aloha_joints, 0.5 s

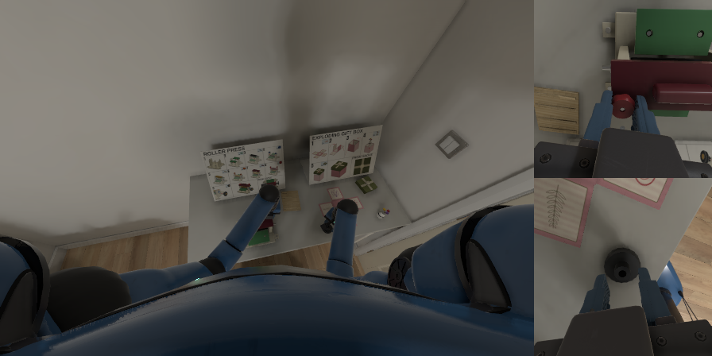R joints 24 -9 97 0 -88 27, 350 -338 57, 0 0 -100, -78 -63 0, 38. L joints -38 7 91 0 -99 -143, 398 -32 126, 0 0 -100, 2 100 0, 27. Torso joints 829. Base. Camera 99 -4 941, 53 -3 -85, -6 -100 0
[-0.662, 0.127, 1.595, -0.001, -1.721, -2.504, 0.29, 0.426, -0.153, 1.687, -0.001, -1.537, 0.467, 0.40, 0.829, 0.000, 0.000, 0.000]

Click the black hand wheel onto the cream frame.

[-0.662, 0.128, 1.594, -0.001, -1.720, -2.511, 0.00, 0.424, -0.137, 1.581, -0.001, -1.445, 0.469, 0.40, 0.829, 0.000, 0.000, 0.000]
